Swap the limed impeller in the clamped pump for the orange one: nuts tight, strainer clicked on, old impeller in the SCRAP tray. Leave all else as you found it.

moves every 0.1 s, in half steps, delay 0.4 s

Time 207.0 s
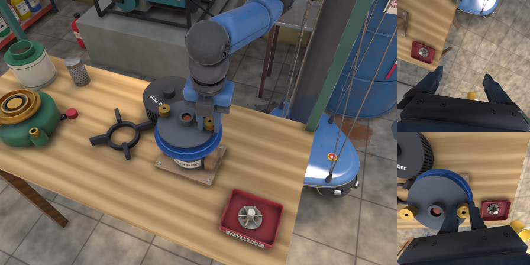C553 R501633356500600500593500464027e541591423 L590597320500600500599500485094e632563384

R500500503501612501500
R501500501501612501500
R501500501501614501500
R501500501501614501500
R501500501501612501500
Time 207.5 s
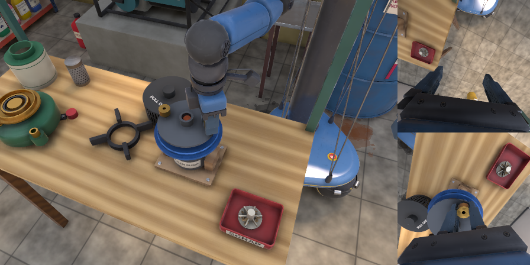C553 R501633356500600500514500401027e541591423 L590597320500600500599500485094e632563384

R501500501501612501500
R500500500501614501500
R500500500501614501500
R500500500501612501500
R500500500501604501510
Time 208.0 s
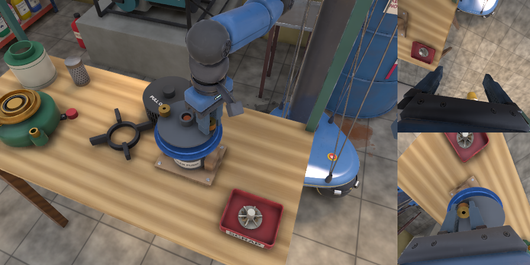C553 R501633356500600500420500440027e542592423 L590597320500600500599500485094e632563384

R500500500501566501509
hold
hold
R500498500500492500500
R499498501500454500500
